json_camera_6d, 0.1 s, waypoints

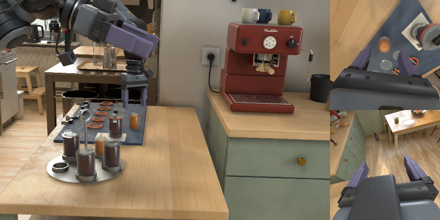R -31 -115 663, 91 41 3, -8 27 -96, 94. L -120 -23 1461, -3 97 26, -85 11 -51, 68. Base. Camera 1302, 4 -96 -28
{"right": {"position": [-0.031, -0.115, 0.663], "rotation": [0.399, -0.874, -0.278, -0.083, 0.267, -0.960], "gripper": 0.094}, "left": {"position": [-0.120, -0.023, 1.461], "rotation": [0.520, 0.237, -0.821, -0.854, 0.107, -0.510], "gripper": 0.068}, "base": [0.000, 0.000, 0.000]}

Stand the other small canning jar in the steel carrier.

{"right": {"position": [-0.031, -0.115, 0.663], "rotation": [0.399, -0.874, -0.278, -0.083, 0.268, -0.960], "gripper": 0.094}, "left": {"position": [-0.121, -0.016, 1.464], "rotation": [0.508, 0.265, -0.819, -0.860, 0.102, -0.500], "gripper": 0.068}, "base": [-0.001, 0.000, 0.000]}
